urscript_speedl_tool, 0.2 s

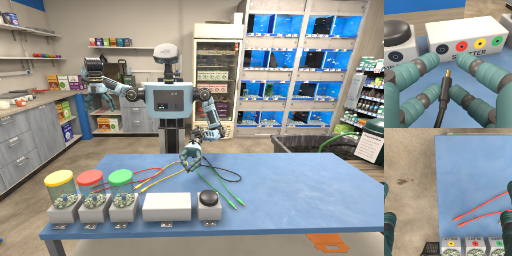R -484 246 928, 0 100 0, 100 0 5, 112, tips 19 -66 131, 19 66 131, -19 66 131, -19 -66 131. L -9 449 697, -20 32 -93, -98 1 21, 15, tips 19 15 131, 19 -16 131, -19 -14 130, -19 8 128. Base. Camera 1411, 0 35 94, 100 -1 0

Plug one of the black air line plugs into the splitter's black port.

speedl(in_tool([0.000, -0.002, 0.001, 0.00, 0.00, 0.00]), a=5) # right
rq_move(0) # right
set_thumb([0.000, 0.000, 0.000]) # right
set_index([0.000, 0.000, 0.000]) # right
set_middle([0.000, 0.000, 0.000]) # right
set_ring([0.000, 0.000, 0.000]) # right
speedl(in_tool([-0.029, 0.051, 0.113, 0.54, 0.01, -0.18]), a=5) # left
rq_move(221) # left
set_thumb([0.000, 0.000, 0.000]) # left
set_index([0.000, 0.000, 0.000]) # left
set_middle([0.000, 0.000, 0.000]) # left
set_ring([0.000, 0.000, 0.000]) # left
set_base([0.000, 0.000, 0.00])
